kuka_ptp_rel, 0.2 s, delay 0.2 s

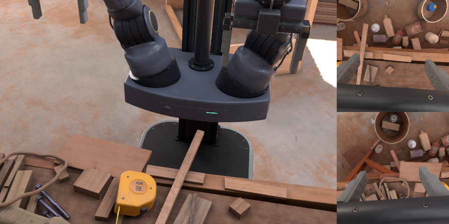R joints -4 18 17 54 -27 114 10, 448 -255 1058, 1 0 -100, -1 100 0, 87. L joints -24 34 -3 41 -18 112 16, 512 144 1033, 0 0 -100, 0 100 0, 110. Torso joints 299. Camera 1153 89 1408, -77 -13 -62, -18 98 2

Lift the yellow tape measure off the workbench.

R: PTP_REL {A1 -2.69, A2 3.51, A3 0.21, A4 0.89, A5 -2.45, A6 -4.96, A7 2.25}
R: GRIP(84.0)
